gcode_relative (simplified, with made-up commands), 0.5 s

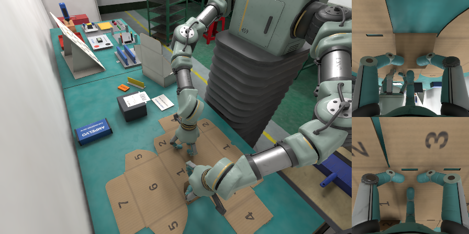R 496 126 2, 0 1 -100, -84 54 0, 29, tips 0 -22 132, 20 12 132, -19 12 132. L 571 275 41, -1 -42 -91, 88 43 -21, 31, tips 0 23 132, 21 -11 133, -20 -12 132. Base. Camera 782 460 655, -39 -57 -72, -84 54 3

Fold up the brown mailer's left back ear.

T1 G91 G1 X0.0 Y0.0 Z0.0 A0.0 B0.0 C0.0 S33.2
T1 M100 (thumb) 0.0 -1.1 0.4
T1 M100 (index) 1.1 0.1 0.8
T2 G91 G1 X-0.1 Y-5.1 Z-11.6 A1.2 B-0.4 C0.0 S30.9
